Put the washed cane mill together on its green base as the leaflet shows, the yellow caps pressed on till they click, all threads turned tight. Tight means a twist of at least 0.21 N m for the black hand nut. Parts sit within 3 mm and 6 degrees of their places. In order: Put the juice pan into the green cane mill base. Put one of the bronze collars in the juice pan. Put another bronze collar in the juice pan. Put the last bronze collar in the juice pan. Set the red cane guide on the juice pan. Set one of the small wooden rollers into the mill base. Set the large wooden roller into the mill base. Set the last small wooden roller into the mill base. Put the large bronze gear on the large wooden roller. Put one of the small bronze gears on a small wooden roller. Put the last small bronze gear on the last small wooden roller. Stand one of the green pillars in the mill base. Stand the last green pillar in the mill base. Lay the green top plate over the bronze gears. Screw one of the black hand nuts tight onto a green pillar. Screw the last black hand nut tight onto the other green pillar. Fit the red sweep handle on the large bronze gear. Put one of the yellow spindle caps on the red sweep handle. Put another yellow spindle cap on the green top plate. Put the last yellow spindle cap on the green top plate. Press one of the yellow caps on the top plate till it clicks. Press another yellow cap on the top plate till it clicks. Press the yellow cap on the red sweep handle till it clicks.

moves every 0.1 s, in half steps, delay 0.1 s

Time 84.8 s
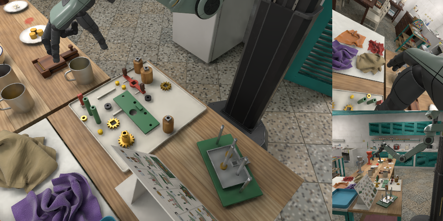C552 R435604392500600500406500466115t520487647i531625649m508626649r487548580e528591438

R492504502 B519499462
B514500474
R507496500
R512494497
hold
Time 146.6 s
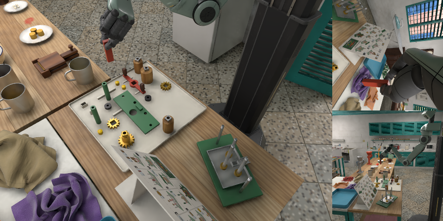C552 R459602394445576466553500415000t521543648i522569650m508554576r487552567e533607455

R611538447499508498500
R609540448499508498500t501511497
R609542448500506500500
R609544448500506500500
R610548450499508498500
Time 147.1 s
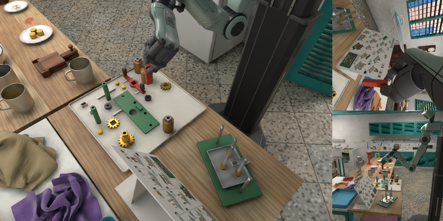C552 R490613380443577471546501411000t521543648i522569650m508554576r487552567e560620453

R608550449499508498500
R606550450498506501500
R604552451498506501500
R601552453499506498500
R597552454499506498500
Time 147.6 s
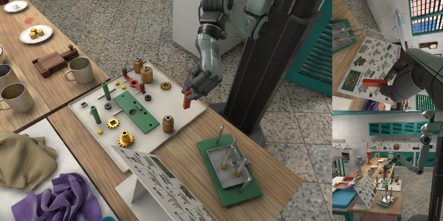C552 R519627366440576476539501408000t521543648i522569650m508554576r487552567e584626460

R595554455499506498500
R595554455499506498500
R595554455497506499500
R595554455500506500500
R595554452500506500500
